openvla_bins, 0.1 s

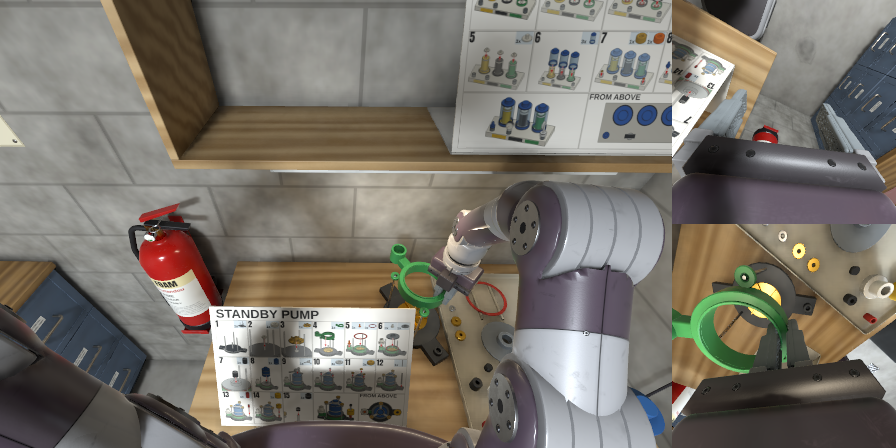R 253 167 698, 0 71 71, 72 49 -49, 13. L -384 343 493, 1 72 69, -96 20 -20, 94. Base. Camera 805, 0 -72 -69

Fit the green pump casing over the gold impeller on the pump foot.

128 130 130 128 128 128 0 128 128 128 128 128 128 255 128 128 128
